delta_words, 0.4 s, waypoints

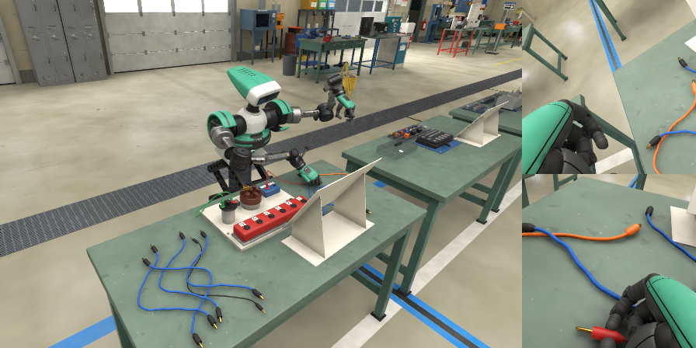R 338 919 1577, 36 88 30, 64 0 -77, 0, tips 18 35 106, 19 56 108, 6 45 63, -10 42 56, -22 41 51. L 470 593 1702, -1 100 0, -73 -1 68, 16, tips 18 -25 106, 17 -68 108, 6 -44 74, -10 -40 66, -21 -39 60. Base. Camera 917, 2 48 88, 100 -4 0

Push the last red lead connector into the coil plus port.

R left 15 up 73 near 13 tipnear 2 tipleft 1 close 1t501505498i501495497m500500501r500501499l500501500 L right 0 open 1t500500500i500500500m500500500r500500500l501500499 B500500500
